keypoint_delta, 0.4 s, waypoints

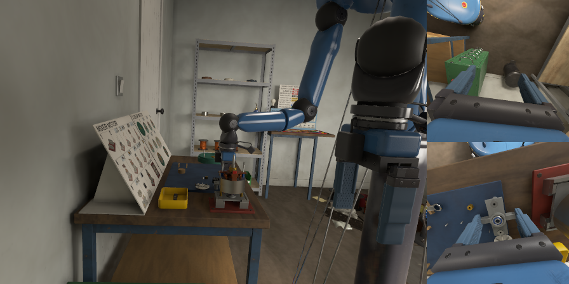R 65 313 976, 0 100 0, 6 0 -100, 72. L 219 149 355, 0 100 0, 7 0 -100, 94. Base. Camera 350, 1 16 99, 100 -6 0

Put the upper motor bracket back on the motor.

R500492500500501490499501510 B500500500
